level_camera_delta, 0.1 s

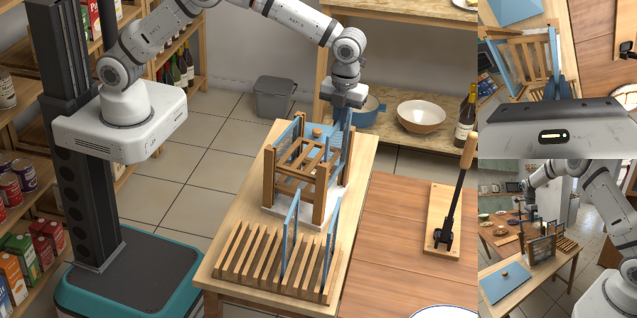R 261 839 1302, 0 100 0, 88 0 -48, 8. Camera 1122, 0 59 81, 100 0 0

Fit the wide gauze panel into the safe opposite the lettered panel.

R500547500500500500492
